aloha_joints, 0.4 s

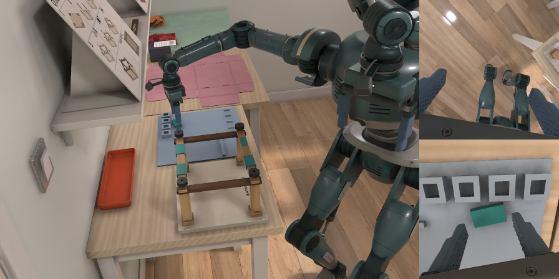R joints 75 95 -86 78 93 -80 7, 321 -643 50, -1 0 -100, -40 -92 0, 60. L joints 144 33 -119 78 -48 104 -141, 449 214 398, 0 0 -100, 0 -100 0, 110. Torso joints 333. Base. Camera 1086 547 840, -51 -66 -55, -76 65 -8
[2.520, 0.573, -2.081, 1.364, -0.840, 1.811, -2.467, 1.00, 1.303, 1.654, -1.494, 1.368, 1.630, -1.396, 0.123, 0.55, 0.333, 0.000, 0.000, 0.000]

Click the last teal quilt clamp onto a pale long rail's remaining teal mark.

[2.520, 0.573, -2.081, 1.364, -0.840, 1.811, -2.467, 1.00, 1.267, 1.631, -1.527, 1.341, 1.648, -1.329, 0.114, 0.55, 0.333, 0.000, 0.000, 0.000]
